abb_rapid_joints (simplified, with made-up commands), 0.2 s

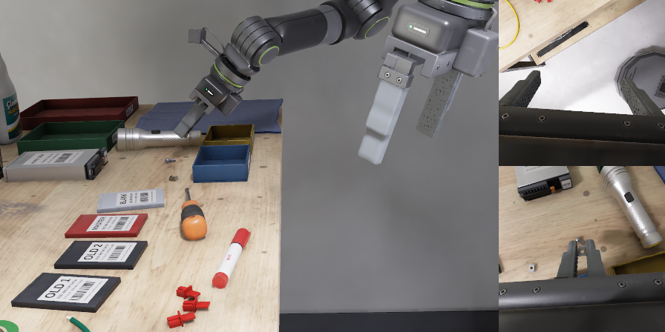R joints -9 46 99 6 -69 -110, 423 -599 65, 37 -56 -74, -84 -55 -1, 11. L joints 45 -13 79 11 -110 123, 597 -5 191, 10 -31 -95, -98 -18 -4, 110. Torso joints 890. Camera 1096 345 356, -63 -72 -30, -74 67 -5
T_ROB_R: MoveAbsJ [-8.6,45.7,98.8,5.8,-68.7,-110.4], v10, fine, tool0;
T_ROB_R: g_MoveTo 11.3;
T_ROB_L: MoveAbsJ [44.6,-12.6,78.8,10.6,-110.2,122.8], v10, fine, tool0;
T_ROB_L: g_MoveTo 110.0;
Set_torso [889.7];

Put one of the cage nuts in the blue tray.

T_ROB_R: MoveAbsJ [-11.7,42.3,106.5,2.1,-68.1,-114.8], v300, fine, tool0;
T_ROB_R: g_MoveTo 9.3;
